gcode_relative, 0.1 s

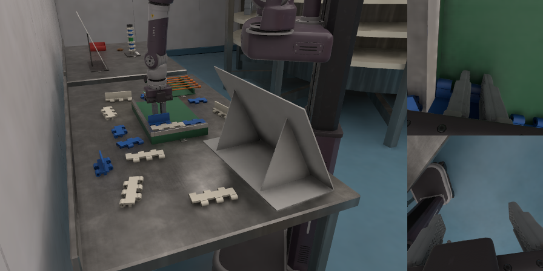R 185 -525 376, 0 0 -100, 0 -100 0, 94. L 441 80 46, 0 0 -100, -82 -57 0, 18. Base. Camera 41 1126 520, 19 -88 -44, -98 -22 0

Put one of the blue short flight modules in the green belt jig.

T2 G91 G1 X0.1 Y0.4 Z-0.3 A0.0 B0.0 C0.0 S0.0
